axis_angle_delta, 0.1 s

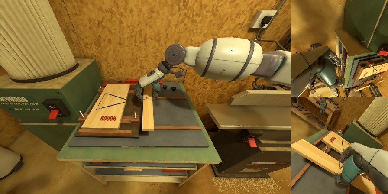R 665 -13 910, 1 0 -100, 1 100 0, 44, tips 21 26 153, 30 90 154, 5 90 154. L 297 474 913, 51 -86 0, 0 0 100, 45, tips 21 -25 153, 30 -90 154, 6 -90 155. Base. Head 0 40. Camera 257 0 1260, 77 0 -64, 0 -100 0

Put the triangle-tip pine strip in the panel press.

right position: 1.0 3.4 3.7; rotation: 0.99 -0.01 -0.15 2.6; gripper: 2.9; thumb: 0.3 3.5 -1.0; index: 0.0 -2.3 -0.6; middle: 0.0 -1.3 -0.4
left position: 0.0 0.0 0.0; gripper: 4.5; thumb: 0.0 0.0 0.0; index: 0.0 -0.1 0.0; middle: 0.0 0.0 0.0
base: 0.0 0.0 0.0
head: -0.1 0.0
